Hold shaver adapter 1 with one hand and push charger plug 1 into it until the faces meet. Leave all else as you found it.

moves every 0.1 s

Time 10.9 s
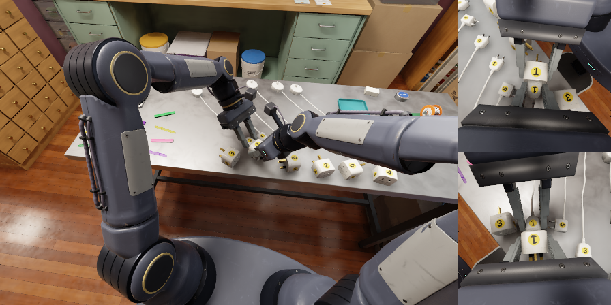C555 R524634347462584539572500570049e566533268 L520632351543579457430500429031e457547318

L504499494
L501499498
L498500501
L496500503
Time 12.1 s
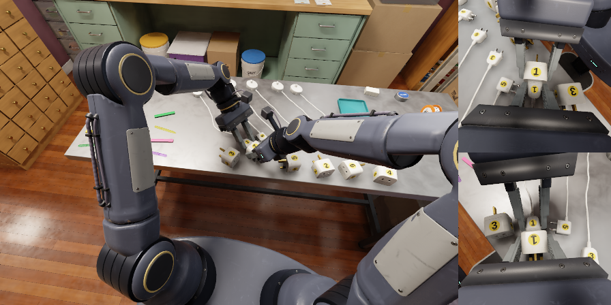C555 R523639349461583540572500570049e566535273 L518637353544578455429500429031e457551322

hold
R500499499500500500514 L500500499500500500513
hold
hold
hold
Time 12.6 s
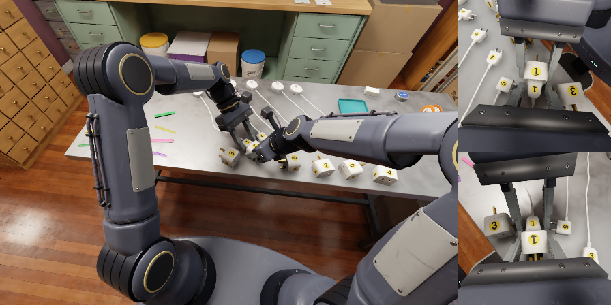C555 R523639349461583540572500570054e566535273 L518637353544578455429500429044e457551322

hold
L500499499
R501497498 L499496500
R502492497501500501500 L497491502501500500500
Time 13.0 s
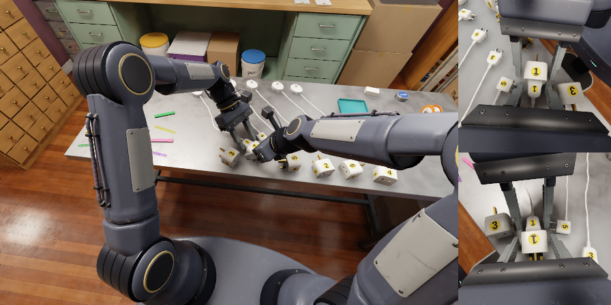C555 R523638348461583540572500570063e566535273 L518636353544578455429500429044e457550321

R504482494502499502500 L495482505
R508471490502499502500 L492472508502499500500
R511462487502499503500 L489463511502499499500
R512455486503499504500 L487456513502499499500
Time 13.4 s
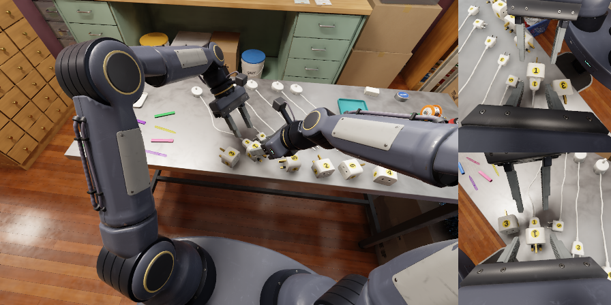C555 R527624344457580542571501571063e571532262 L514623358546578458430502429044e455547318

R511460487502499504500 L488461512502499499500
R509471490501499503500 L491471509
R505482495501499501500 L495483505
R501492498 L498493502
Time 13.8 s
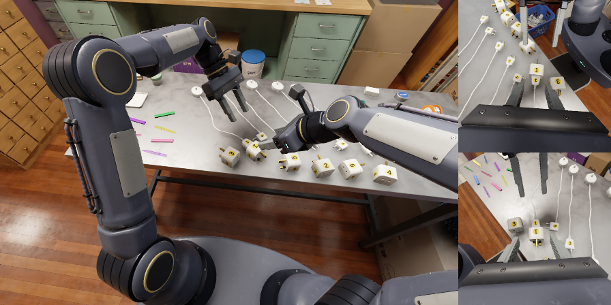C555 R530613341454577544570501572063e576531249 L510612361546579459431504428044e453546316

R500498499
hold
hold
hold
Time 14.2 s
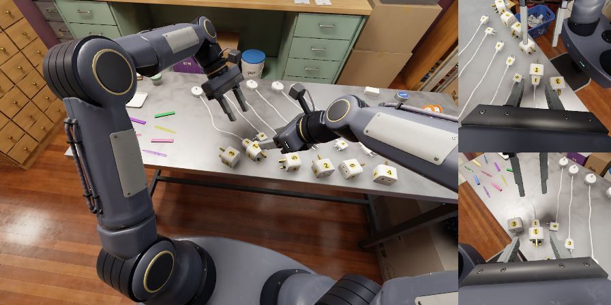C555 R530613341454577543570501572063e577531249 L510612361546579459431504428044e453546316

hold
hold
hold
hold
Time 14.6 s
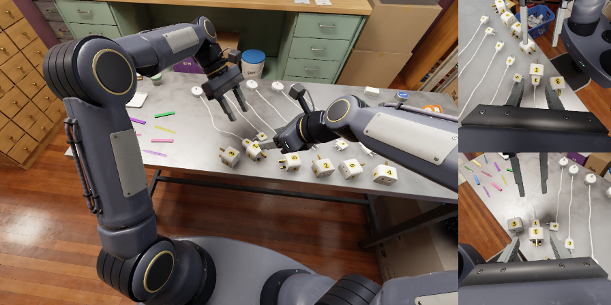C555 R530613341454577543570501572063e577531249 L510612361546579459431504428044e453546316

done
